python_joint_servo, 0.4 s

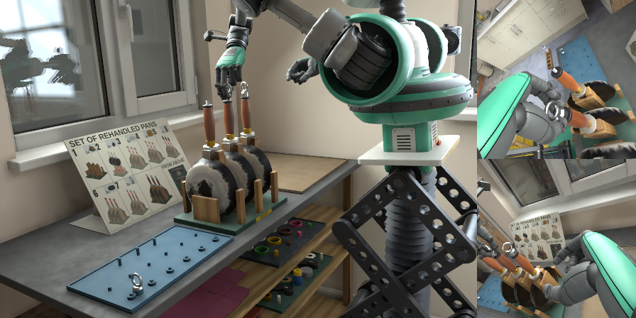R joints 77 105 -71 137 131 -25 32, 389 -182 383, 1 88 -47, 100 -2 0, 21, tips 14 22 125, 15 72 126, 6 43 74, -10 40 66, -22 39 59. L joints 133 11 -123 83 118 -109 156, 469 105 362, 0 -2 -100, 21 -98 2, 14, tips 15 -33 123, 24 -62 125, 6 -61 125, -10 -41 58, -21 -40 53. Torso joints 288. Base. Camera -275 1145 490, 55 -80 -25, -83 -56 -6
right.servo_j([1.338, 1.835, -1.238, 2.389, 2.290, -0.442, 0.552])
right.gripper.move(0.021)
right.move_thumb(0.014, 0.022, 0.125)
right.move_index(0.015, 0.072, 0.126)
right.move_middle(0.006, 0.043, 0.074)
right.move_ring(-0.010, 0.040, 0.066)
right.move_little(-0.022, 0.039, 0.059)
left.servo_j([2.326, 0.199, -2.144, 1.442, 2.057, -1.907, 2.722])
left.gripper.move(0.014)
left.move_thumb(0.015, -0.033, 0.123)
left.move_index(0.024, -0.062, 0.125)
left.move_middle(0.006, -0.061, 0.125)
left.move_ring(-0.010, -0.041, 0.058)
left.move_little(-0.021, -0.040, 0.053)
torso.move(0.288)
base.move(0.000, 0.000, 0.000)

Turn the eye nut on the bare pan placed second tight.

right.servo_j([1.335, 1.832, -1.238, 2.387, 2.287, -0.441, 0.554])
right.move_little(-0.021, 0.040, 0.059)
left.servo_j([2.410, 0.390, -2.088, 1.806, 1.713, -1.655, 2.213])
left.gripper.move(0.000)
left.move_thumb(0.017, -0.049, 0.118)
left.move_index(0.022, -0.054, 0.122)
left.move_middle(0.006, -0.053, 0.121)
left.move_ring(-0.010, -0.041, 0.056)
left.move_little(-0.021, -0.041, 0.051)
